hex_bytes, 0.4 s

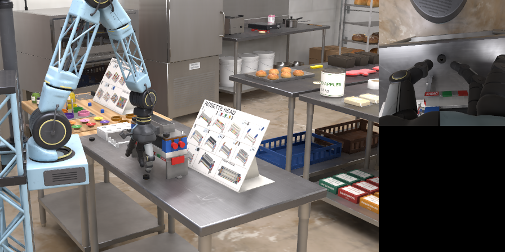R -181 775 2042, 0 100 0, -43 0 90, 42, tips 0 -34 176, 30 123 159, 0 31 178, -30 125 157. Base. Camera 841, 0 29 96, 100 0 0

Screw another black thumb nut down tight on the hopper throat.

7E57F78558018047E1B9D800800800800800800800800800800800800800800800
